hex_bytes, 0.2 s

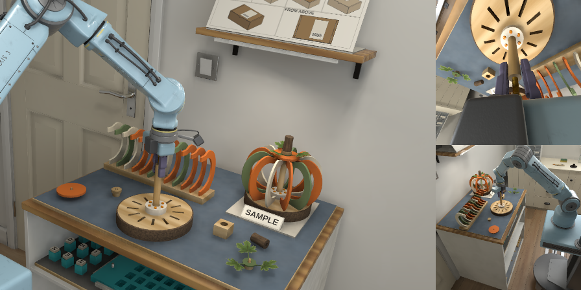R -92 451 995, 0 100 0, -55 0 83, 19. Base. Camera 610, 4 34 94, 99 -12 0

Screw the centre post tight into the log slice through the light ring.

8008008008008008008FE800800800
